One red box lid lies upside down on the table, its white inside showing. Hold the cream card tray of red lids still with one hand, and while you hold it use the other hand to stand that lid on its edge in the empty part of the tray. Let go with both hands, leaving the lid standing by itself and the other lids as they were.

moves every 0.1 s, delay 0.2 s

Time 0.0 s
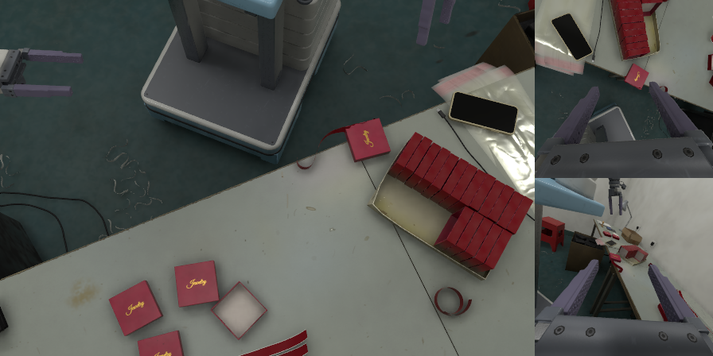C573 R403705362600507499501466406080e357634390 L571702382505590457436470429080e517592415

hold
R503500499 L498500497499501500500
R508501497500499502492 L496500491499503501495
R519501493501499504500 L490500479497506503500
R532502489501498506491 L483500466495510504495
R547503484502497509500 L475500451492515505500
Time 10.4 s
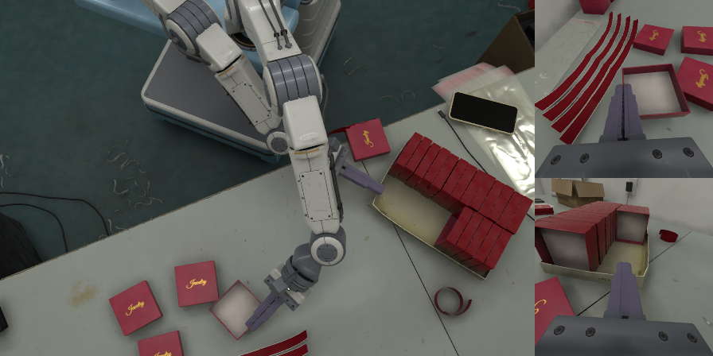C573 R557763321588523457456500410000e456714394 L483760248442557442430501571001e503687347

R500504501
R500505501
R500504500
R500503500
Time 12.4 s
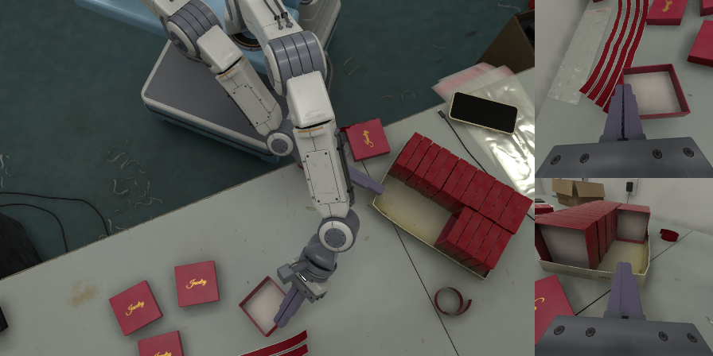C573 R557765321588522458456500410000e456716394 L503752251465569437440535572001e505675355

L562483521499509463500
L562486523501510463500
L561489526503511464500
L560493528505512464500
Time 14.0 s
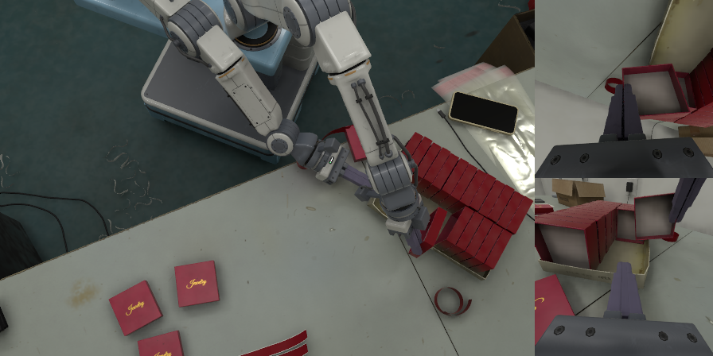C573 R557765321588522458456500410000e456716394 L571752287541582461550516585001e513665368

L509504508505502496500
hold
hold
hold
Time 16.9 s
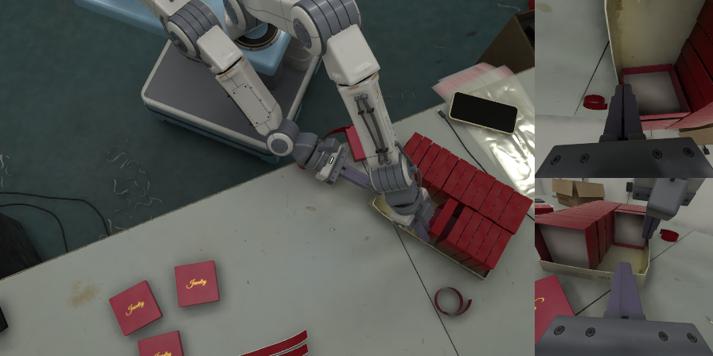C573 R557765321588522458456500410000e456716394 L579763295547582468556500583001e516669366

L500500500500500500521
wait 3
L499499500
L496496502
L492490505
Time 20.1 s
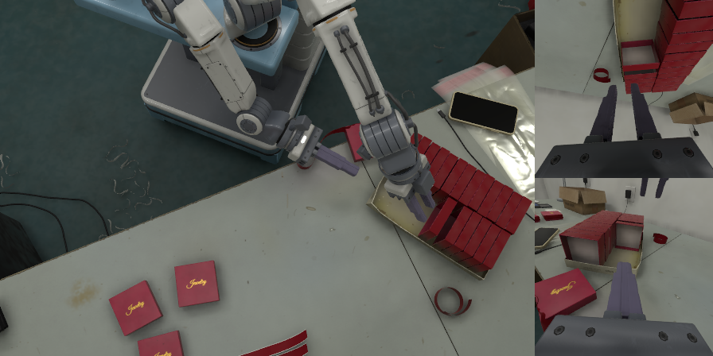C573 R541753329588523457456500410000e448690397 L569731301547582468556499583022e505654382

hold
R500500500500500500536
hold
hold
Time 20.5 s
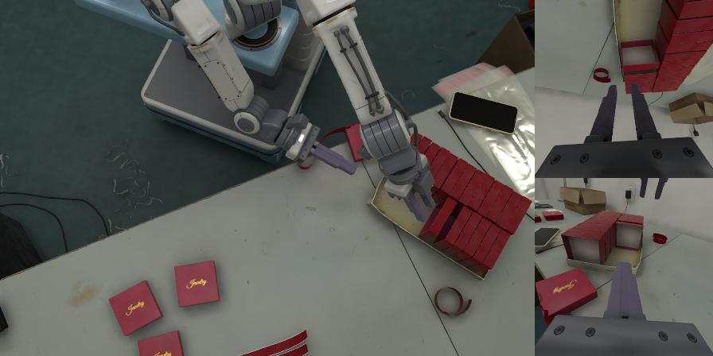C573 R540753329588523458456500410009e448689397 L569731301547582468556499583022e505654382

hold
hold
hold
hold
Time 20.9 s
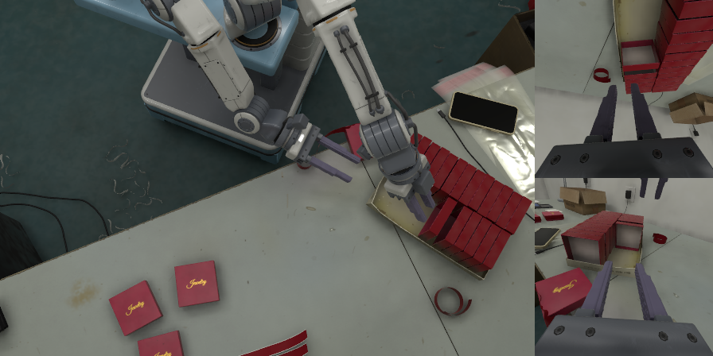C573 R540753329588523457456500410036e448689397 L569731301547582468556499583022e505654382

hold
hold
hold
hold
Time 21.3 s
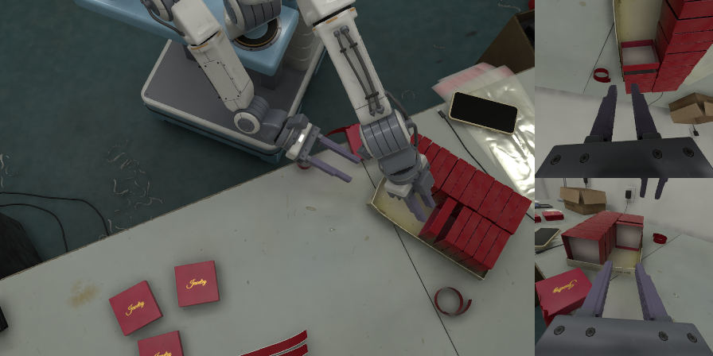C573 R540753329588523457456500410036e448689397 L569731301547582468556499583022e505654382

hold
hold
hold
hold
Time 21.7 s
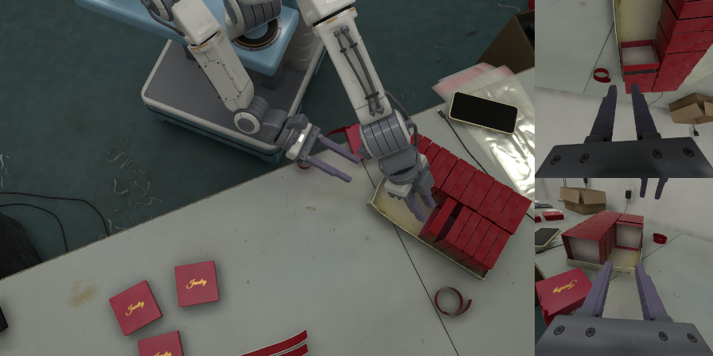C573 R540753329588523457456500410036e448689397 L569731301547582468556499583022e505654382

done
